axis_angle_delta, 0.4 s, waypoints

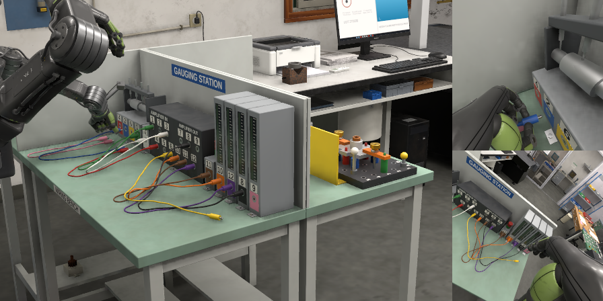R 301 -166 441, 0 0 -100, 100 0 0, 96, tips 15 -12 123, 21 106 124, 4 106 125, -13 107 122, -28 104 102. L 597 485 37, 46 1 -89, -1 -100 -2, 1, tips 18 -35 106, 18 -58 108, 7 -45 63, -10 -43 56, -22 -42 51. Base. Camera -246 -1670 710, 49 81 -31, 85 -52 -3

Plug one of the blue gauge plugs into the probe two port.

right position: 0.0 0.0 0.0; rotation: 0.83 -0.54 -0.14 0.1
left position: 1.0 0.1 0.0; rotation: 0.13 -0.70 0.70 2.2; gripper: 0.0; thumb: 0.1 -1.2 -0.7; index: 0.2 1.2 -0.7; middle: 0.0 0.1 0.1; ring: 0.0 0.0 0.0; little: 0.1 0.1 0.1
base: 0.0 0.1 0.0
